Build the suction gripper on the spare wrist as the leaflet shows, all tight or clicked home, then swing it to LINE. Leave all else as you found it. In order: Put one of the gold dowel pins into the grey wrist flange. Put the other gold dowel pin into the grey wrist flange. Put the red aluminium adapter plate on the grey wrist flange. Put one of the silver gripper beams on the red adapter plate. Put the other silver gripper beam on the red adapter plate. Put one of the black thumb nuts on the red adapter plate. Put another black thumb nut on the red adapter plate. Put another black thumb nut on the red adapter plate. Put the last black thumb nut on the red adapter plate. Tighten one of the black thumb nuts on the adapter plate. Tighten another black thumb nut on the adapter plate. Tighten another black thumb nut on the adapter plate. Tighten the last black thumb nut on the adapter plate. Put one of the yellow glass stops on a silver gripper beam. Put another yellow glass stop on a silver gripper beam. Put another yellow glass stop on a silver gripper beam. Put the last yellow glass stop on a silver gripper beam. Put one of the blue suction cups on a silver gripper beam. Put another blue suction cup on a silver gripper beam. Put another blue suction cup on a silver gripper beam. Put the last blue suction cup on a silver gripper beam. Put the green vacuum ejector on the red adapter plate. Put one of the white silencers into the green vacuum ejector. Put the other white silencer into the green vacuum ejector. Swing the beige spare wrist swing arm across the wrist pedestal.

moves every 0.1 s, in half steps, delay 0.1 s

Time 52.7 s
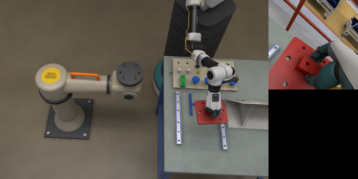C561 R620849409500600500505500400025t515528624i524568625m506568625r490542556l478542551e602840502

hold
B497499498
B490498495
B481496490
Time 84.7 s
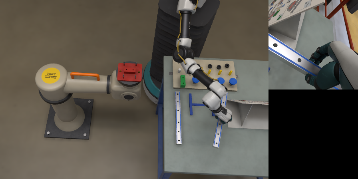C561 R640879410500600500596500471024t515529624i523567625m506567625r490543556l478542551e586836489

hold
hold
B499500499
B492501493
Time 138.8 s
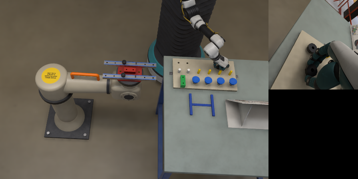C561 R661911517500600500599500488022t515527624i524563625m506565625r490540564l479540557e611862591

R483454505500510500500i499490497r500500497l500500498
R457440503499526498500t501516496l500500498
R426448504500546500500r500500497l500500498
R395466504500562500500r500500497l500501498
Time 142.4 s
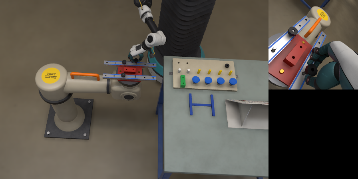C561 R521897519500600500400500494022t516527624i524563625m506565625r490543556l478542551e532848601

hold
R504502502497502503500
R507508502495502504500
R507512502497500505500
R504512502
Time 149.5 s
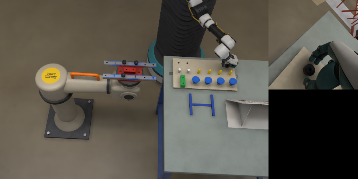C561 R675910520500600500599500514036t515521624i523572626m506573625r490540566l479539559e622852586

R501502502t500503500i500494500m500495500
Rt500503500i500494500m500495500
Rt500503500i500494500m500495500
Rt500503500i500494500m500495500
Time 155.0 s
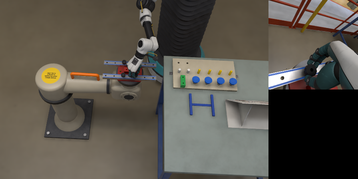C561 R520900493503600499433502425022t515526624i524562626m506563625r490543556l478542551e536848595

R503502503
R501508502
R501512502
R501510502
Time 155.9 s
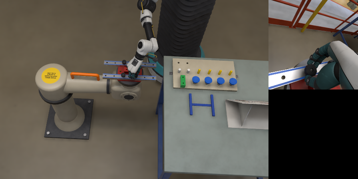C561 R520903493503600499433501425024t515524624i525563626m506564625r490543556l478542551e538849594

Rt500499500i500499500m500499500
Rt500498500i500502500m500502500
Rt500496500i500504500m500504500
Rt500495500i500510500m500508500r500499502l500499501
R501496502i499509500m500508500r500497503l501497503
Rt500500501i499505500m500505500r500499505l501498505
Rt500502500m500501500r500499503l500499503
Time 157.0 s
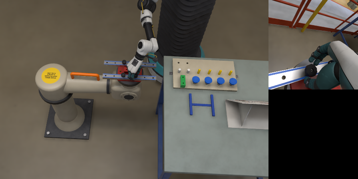C561 R520903493503600499433502425035t515522624i524572626m506572625r490541564l478539556e538849594

R523454496500478500500l500500502
R553458491500450500500
R580472486500426500500
R592478483500416500500l501500501
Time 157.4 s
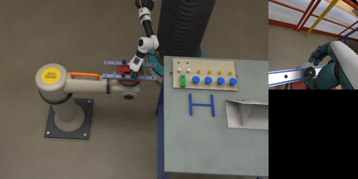C561 R526896492503600500451501413035t515522624i524572626m506572625r490540566l478539558e533845596

R594484486500412500500
R594484492498410501500
R592486499497410500500
R590486509499410498500
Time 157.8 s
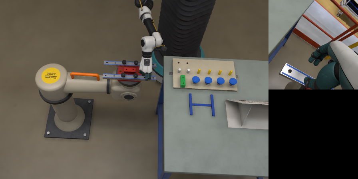C561 R544893490502600502509501400035t515522624i524572626m506572625r490540566l479539559e534844593

R588486519499410498500
R587486527499410498500
R588486534499410498500
R588486537499410498500
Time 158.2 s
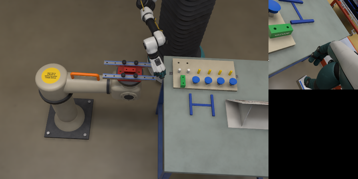C561 R561892493501600502565501424035t515522624i524572626m506572625r490540566l479539559e538844589

R587486541499410498500
R585486545500410500500
R572488540500424500500
R549490529502448499500
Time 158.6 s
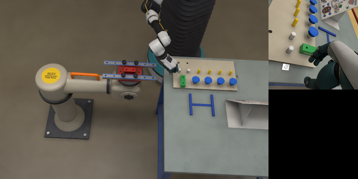C561 R578890501500600500597500474035t515522624i524572626m506572625r490540566l479539559e548846583

R524494516502474499500
R509494508
hold
hold
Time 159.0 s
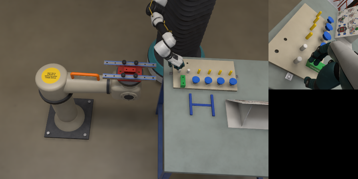C561 R582889503500600501600500491035t515522624i524572626m506572625r490540566l479539559e551847581

hold
hold
B502497496
B507488484
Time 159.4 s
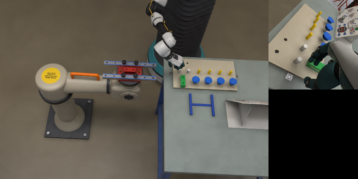C561 R582889504500600501600500491035t515522624i524572626m506572625r490540566l479539559e551847581

B513476467
B518464451
B523454440
B525450435
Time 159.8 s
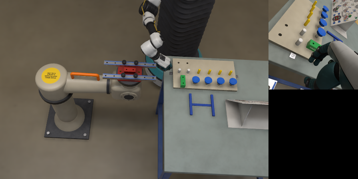C561 R552889498500600501597500478035t515522624i524572626m506572625r490540566l479539559e531847578

B525449433
R505494506 B523453438
B519462449
B515472461
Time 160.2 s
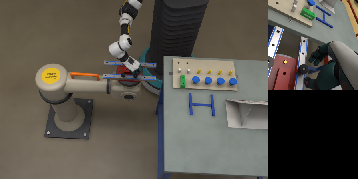C561 R508890496501600501592500460035t515522624i524572626m506572625r490540566l479539559e503847580

B508485478
hold
hold
hold
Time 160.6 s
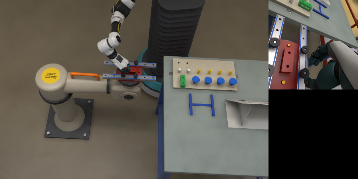C561 R501889498500600501590500457035t515522624i524572626m506572625r490540566l479539559e498847582

hold
hold
hold
hold
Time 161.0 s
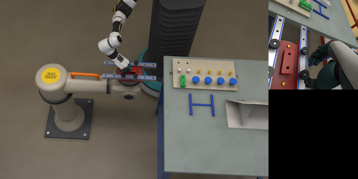C561 R500889497501600501590500457035t515522624i524572626m506572625r490540566l479539559e499847581

hold
hold
R534506497500466500500
R564518492498434501500
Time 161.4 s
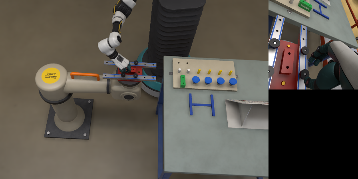C561 R502890497500600501593500463035t515522624i524572626m506572625r490540566l479539559e501847578

R587524485498414501500
R585526484498416501500
R570536489500432500500
R547546496500454500500t500504500i500494500m500495500
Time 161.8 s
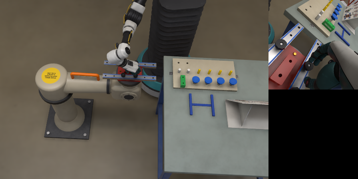C561 R518896494500600500599500516035t515522624i524572626m506572625r490540566l479539559e520845561

R524540503500476500500
R508524503498490501500t500504500m500495500
R501508504t500499500m500499500
Rt500505499i500497499m500498499r500500499
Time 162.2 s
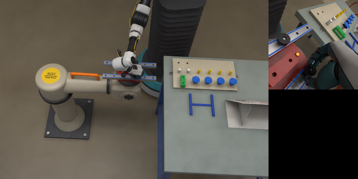C561 R520903494500600500596500527026t515525624i524566626m506567625r490540566l479539559e525842556

Rt501511497i499494498m500495498r500500497l500500498
Rt501507499i499496499m500497499
Rt501507499i499496499m500497499r500500497l501500497
Rt500508498i500495499m499496499r500500497
Rt500509498r500500497l501501498
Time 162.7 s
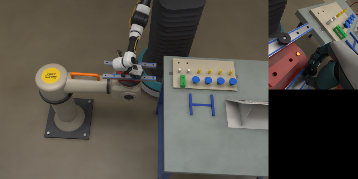C561 R520903494500600500596500527024t515527624i523565625m507566625r490540563l479539557e525842556

R501494504t500510498i499494499m500495499r500500497l500500498
Rt500509498r500500497l500500498
Rt500508499i499495499l500500498
Rt500506499i500496499m500497499r500501497l500501498
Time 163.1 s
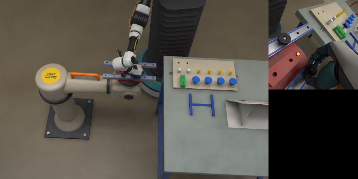C561 R520903494500600500596500527023t515527624i523565626m506566625r491540559l479539554e525843557

Rt500505499
Rt500504499i500497499m500498499r499502499l500501499
R501496504500504500500t500503499i499498499r499501501l500500501
R501496504500508500500t500502499m500499499r500501502l500500502
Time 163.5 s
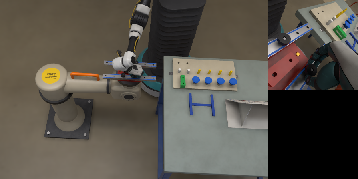C561 R520903494500600500596500527024t515527624i524565625m507566625r490541557l479541552e525843557

R501496504500526500500m500499500r500500503l500499503
R501496504500552500500t501504499i500497499m500497499
R501496504500572500500t501508499i500495499m500495499r499500500l501500500
R501496504500586500500t502511498i499494499m499493498r500501498l501501498
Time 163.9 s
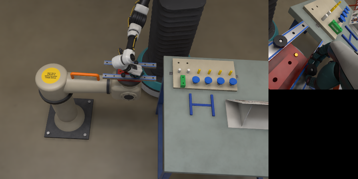C561 R520903494499600500600501502024t514527624i524565625m507567625r490541560l478540555e519851567

R501496504499598498500i499494499
R501496504499606498500t502508498m499494498r500501497l500501498
R504496505499610498500t501505499i499496499m500496499l500501498
R503496503500608500500t501502500i499497499m500497499l500500499
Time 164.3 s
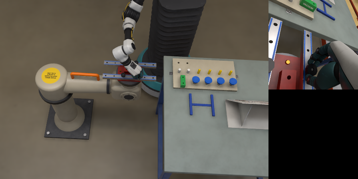C561 R520903494500600500580500440023t515528624i524565626m506567626r490542558l479541553e510861587

R503496503498606501500t501501500i500498499r500500501l500500501
R503498503498606501500t502500500m500497499r500499503l500499502
R503498503498608501500m500497499r500499504l501499503
R501498504498612501500t501500500i499498500m500497499l501499503
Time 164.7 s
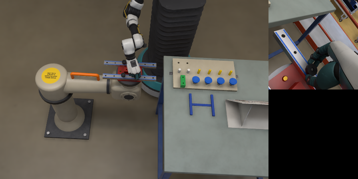C561 R521903494500600500520500402024t515527624i524565625m506568626r490542559l478541553e519870596

R501498504498614501500t500501500i499497500m500495499r500500502
R501498504501616502500t500504499i499496499m500496498
R501498504501618502500t500503499r500500499l500500499
R503498503501618502500t500501500i499496499m500496499
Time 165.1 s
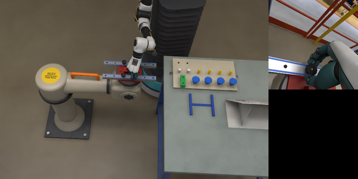C561 R521903494501600499445500416024t516528624i524566626m506568626r490541561l479540556e539874592

R503498503503618503500
R501498504503618503500t500504499i499495499m500496499
R502498506501618502500i499496499r500501499l500501499
R504498505501618502500t499503499i499497499m500498499
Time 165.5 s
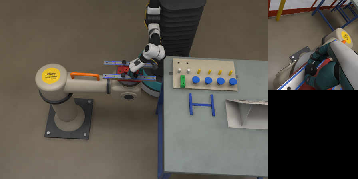C561 R520903494501600499402500481023t516528624i524565626m506567625r490541560l478540555e551867576

R504496505503616500500t499502499
R504496505503610500500r500499500l501499501
R502496506503574500500t499504499m500497499
Rt500507499i499495499m500496499r500500499l500500499
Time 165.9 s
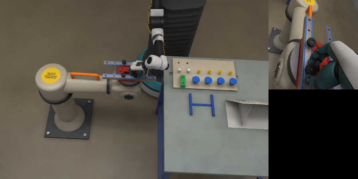C561 R520903493500600499416500554024t516527624i524565625m506567625r490542560l479540554e553853559

Rt500509498r500501498
Rt500510498i499495499m500496499l500501498
Rt499508498m500497499r500501498l500501498
R504496505t500504499i499498499m500499499r500500499l500500499
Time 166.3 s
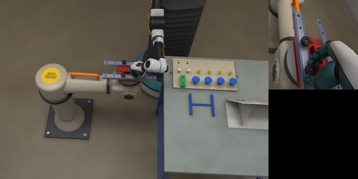C561 R520903494499600500420500560023t516528624i524565626m506566625r490542558l478541552e553852559

R504496505500494500500t500499500i500499500m500501500r500500501l500499501
R504496505500468500500t500498500i500502500m500502500l500499501
R504498505500428500500t500496500i500504500m500504500l500500501
R504498505500398500500
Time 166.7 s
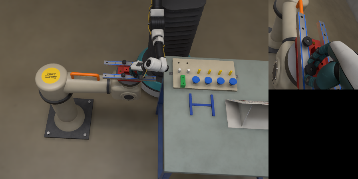C561 R521903494500600500409500541027t516525624i525567626m506568625r490542559l478540553e553858564

R503496503500386500500t500499500
R501496502500386500500
R500496503500384500500
R500496503498386501500
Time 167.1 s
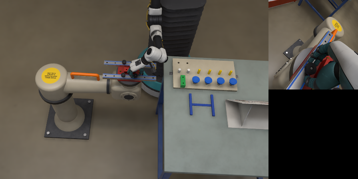C561 R521903494500600501406501465031t516524624i524570626m506570625r490542559l478541553e549871582

R500496503498386501500
R503496503498386501500
R501496502499384498500i500501500m500501500r500499500
R501496502499384498500t499500500i500502500r500499501l501500501
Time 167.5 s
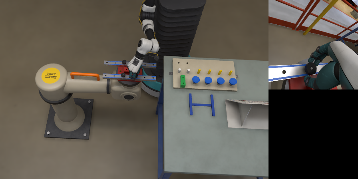C561 R520903494499600500459500409031t516524624i525570626m506570625r490542559l478541553e534874594

R501498502500386497500
R501498502502388499500t499499500r500499503l501499502
R500496500500392497500i499500500r500498503l500499504
R502494499500394497500r500498503l500499504
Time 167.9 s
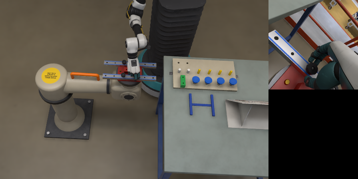C561 R520903494499600500534501406033t515523624i524571626m506571625r490540561l479540556e515867595

R500496500500396497500r500500502l500499502
R500494500500396497500r500500502l500500502
R500494500502394499500
R502494499502394499500r500500502
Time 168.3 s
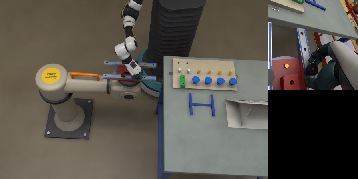C561 R520903494499600500588501452033t515523624i524571626m506571625r490540564l478539559e512859581

R503494500502400499500l501500501
R504494502502410499500
R503494503502424499500t500504500i500495500m500495500
R504494505502446499500
